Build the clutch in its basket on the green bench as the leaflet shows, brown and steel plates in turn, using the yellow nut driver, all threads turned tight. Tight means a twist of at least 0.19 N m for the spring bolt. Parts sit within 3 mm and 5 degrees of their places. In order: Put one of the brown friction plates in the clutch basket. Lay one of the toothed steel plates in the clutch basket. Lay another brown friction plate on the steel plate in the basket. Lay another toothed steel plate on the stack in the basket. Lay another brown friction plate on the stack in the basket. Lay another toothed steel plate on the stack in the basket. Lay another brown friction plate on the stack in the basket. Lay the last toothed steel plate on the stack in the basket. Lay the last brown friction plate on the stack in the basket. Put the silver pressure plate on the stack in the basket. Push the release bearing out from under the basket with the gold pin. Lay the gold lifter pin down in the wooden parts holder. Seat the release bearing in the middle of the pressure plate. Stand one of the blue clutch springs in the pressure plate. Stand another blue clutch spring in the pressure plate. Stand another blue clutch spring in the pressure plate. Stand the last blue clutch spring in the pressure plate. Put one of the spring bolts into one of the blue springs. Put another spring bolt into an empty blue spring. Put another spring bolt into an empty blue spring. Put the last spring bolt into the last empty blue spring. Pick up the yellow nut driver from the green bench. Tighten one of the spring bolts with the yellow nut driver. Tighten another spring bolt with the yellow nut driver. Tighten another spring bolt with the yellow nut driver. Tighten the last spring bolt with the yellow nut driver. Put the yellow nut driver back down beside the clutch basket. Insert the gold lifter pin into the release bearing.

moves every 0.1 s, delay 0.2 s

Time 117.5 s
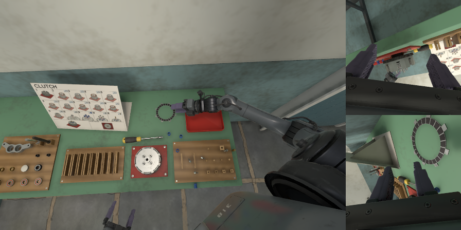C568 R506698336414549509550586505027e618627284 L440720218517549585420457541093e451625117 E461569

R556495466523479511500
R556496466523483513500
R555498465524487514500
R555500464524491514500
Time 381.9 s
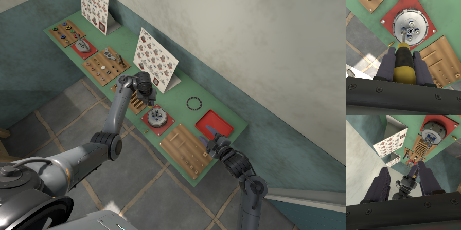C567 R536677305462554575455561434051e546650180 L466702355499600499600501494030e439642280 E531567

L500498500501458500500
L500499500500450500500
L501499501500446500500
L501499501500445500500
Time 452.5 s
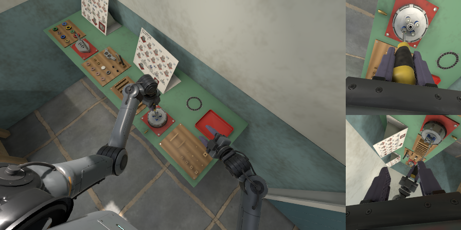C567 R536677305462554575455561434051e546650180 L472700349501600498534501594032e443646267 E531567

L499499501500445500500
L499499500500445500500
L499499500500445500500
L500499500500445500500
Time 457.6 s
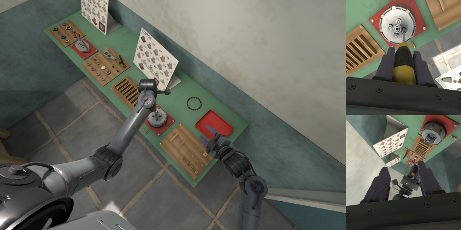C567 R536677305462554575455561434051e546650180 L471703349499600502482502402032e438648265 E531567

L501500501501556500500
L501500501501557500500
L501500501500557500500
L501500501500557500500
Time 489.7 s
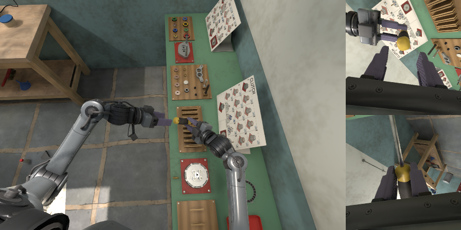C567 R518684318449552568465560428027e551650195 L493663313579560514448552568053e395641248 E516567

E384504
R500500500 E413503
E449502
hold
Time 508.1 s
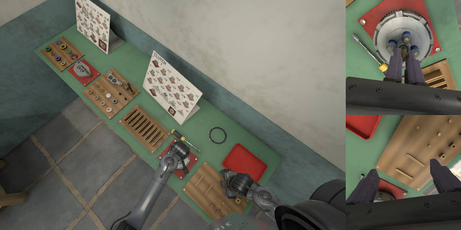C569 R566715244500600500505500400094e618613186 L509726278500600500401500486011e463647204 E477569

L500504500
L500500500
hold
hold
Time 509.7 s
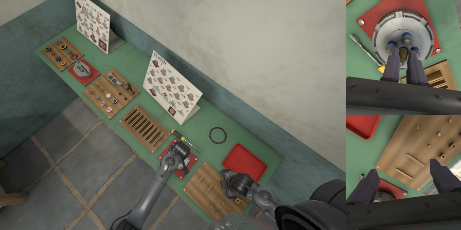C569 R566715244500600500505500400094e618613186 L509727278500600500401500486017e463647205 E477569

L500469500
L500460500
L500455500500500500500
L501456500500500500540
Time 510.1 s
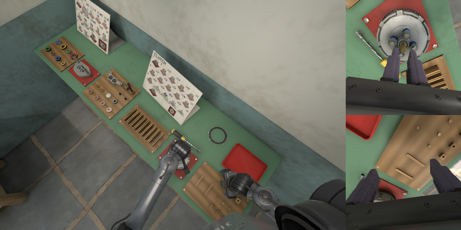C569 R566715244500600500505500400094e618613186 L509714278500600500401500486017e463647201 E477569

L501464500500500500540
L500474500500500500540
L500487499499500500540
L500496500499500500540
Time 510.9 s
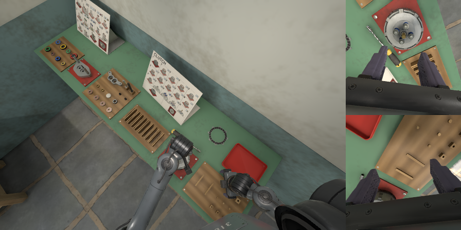C569 R566715244500600500505500400094e618613186 L509697278500600500401500486061e465648199 E477569

hold
hold
hold
hold
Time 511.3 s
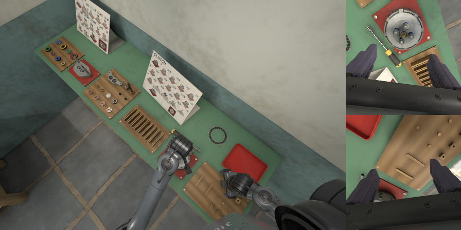C569 R566715244500600500505500400094e618613186 L509697278500600500401500486093e465648199 E477569

hold
hold
hold
hold
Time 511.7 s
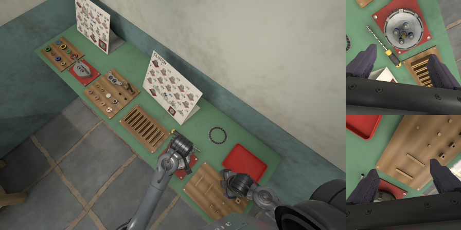C569 R566715244500600500505500400094e618613186 L509697278500600500401500486093e465648199 E477569

hold
hold
hold
hold
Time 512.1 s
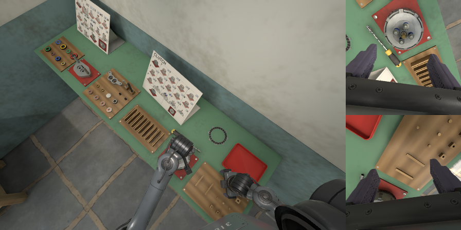C569 R566715244500600500505500400094e618613186 L509697278500600500401500486093e465648199 E477569

done
